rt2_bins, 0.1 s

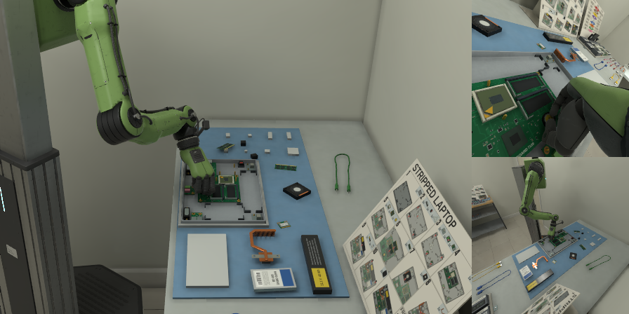R 195 -425 13, 0 2 -100, -38 -93 -2, 0, tips 17 36 105, 19 59 106, 6 44 74, -10 40 66. Base. Camera -979 -1325 978, 72 48 -49, 57 -82 4

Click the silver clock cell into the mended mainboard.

0 128 128 127 128 128 128 254 128 129 127 128 126 127 128 128 126 128 127 127 128 128 128
